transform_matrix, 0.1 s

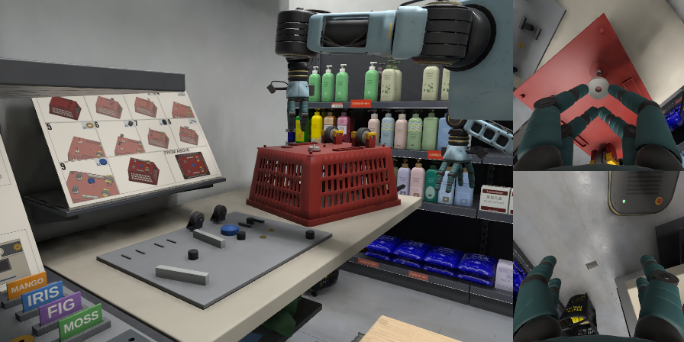R 334 -302 46, 0 0 -100, 0 100 0, 112, tips 19 -66 131, 19 66 131, -19 66 131, -19 -66 131. L 553 183 244, 1 0 -100, 84 -54 1, 25, tips 19 20 131, 19 -21 131, -19 -7 130, -19 6 131. Base. Camera -363 887 303, 84 -51 -17, -52 -85 0
right matrix: -1.000 0.000 -0.002 0.334 0.000 1.000 0.001 -0.302 0.002 0.001 -1.000 0.046; gripper: 0.112; thumb: 0.019 -0.066 0.131; index: 0.019 0.066 0.131; middle: -0.019 0.066 0.131; ring: -0.019 -0.066 0.131
left matrix: 0.538 0.843 0.005 0.553 0.843 -0.538 -0.003 0.183 0.001 0.006 -1.000 0.244; gripper: 0.025; thumb: 0.019 0.020 0.131; index: 0.019 -0.021 0.131; middle: -0.019 -0.007 0.130; ring: -0.019 0.006 0.131
base: 0.000 0.000 0.000

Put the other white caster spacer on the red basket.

left matrix: 0.538 0.843 0.005 0.555 0.843 -0.538 -0.003 0.185 0.001 0.006 -1.000 0.238; gripper: 0.011; thumb: 0.019 0.016 0.129; index: 0.019 -0.014 0.130; middle: -0.019 -0.003 0.128; ring: -0.019 0.001 0.129
